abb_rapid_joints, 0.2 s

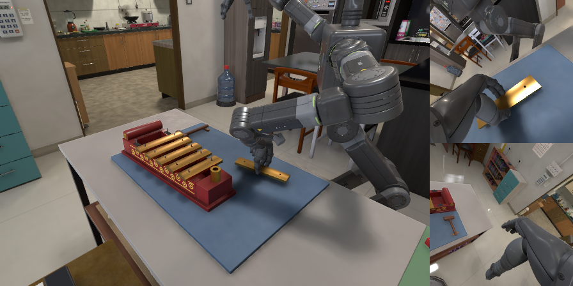R joints 127 20 -75 91 -92 104 -109, 436 -27 477, 0 0 -100, 100 0 0, 96, tips 15 -12 123, 21 106 124, 4 106 125, -13 107 122, -28 104 102. L joints 68 91 -89 106 122 -76 -109, 254 405 45, 0 0 -100, 38 93 0, 33, tips 16 -23 124, 23 -71 126, 5 -70 125, -10 -40 60, -21 -40 55. Torso joints 287. Base. Camera 209 1125 532, 24 -84 -49, -96 -27 -1
T_ROB_R: MoveAbsJ [126.5,20.1,-75.2,91.3,-92.4,103.7,-109.3], vmax, fine, tool0;
T_ROB_R: g_MoveTo 96.0;
T_ROB_R: Set_thumb [14.9,-12.0,123.1];
T_ROB_R: Set_index [21.1,105.6,124.2];
T_ROB_R: Set_middle [3.9,106.3,125.3];
T_ROB_R: Set_ring [-12.5,106.7,121.6];
T_ROB_R: Set_little [-28.1,104.4,102.2];
T_ROB_L: MoveAbsJ [68.3,91.3,-89.4,106.1,121.7,-75.7,-108.8], vmax, fine, tool0;
T_ROB_L: g_MoveTo 32.6;
T_ROB_L: Set_thumb [16.0,-23.2,124.5];
T_ROB_L: Set_index [22.6,-71.3,125.5];
T_ROB_L: Set_middle [4.7,-70.4,125.1];
T_ROB_L: Set_ring [-9.6,-39.9,60.1];
T_ROB_L: Set_little [-21.2,-39.6,54.7];
Set_torso [286.6];
Set_base [0.0,0.0,0.0];

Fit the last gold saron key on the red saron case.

T_ROB_R: MoveAbsJ [126.5,20.3,-75.2,91.5,-92.4,103.7,-109.2], vmax, fine, tool0;
T_ROB_L: MoveAbsJ [72.1,90.6,-84.1,104.4,124.4,-77.9,-97.7], vmax, fine, tool0;
T_ROB_L: g_MoveTo 18.0;
T_ROB_L: Set_thumb [18.1,-57.8,111.5];
T_ROB_L: Set_index [21.5,-52.4,120.5];
T_ROB_L: Set_middle [5.8,-52.0,118.1];
T_ROB_L: Set_ring [-9.6,-40.4,58.0];
T_ROB_L: Set_little [-21.2,-40.6,53.3];
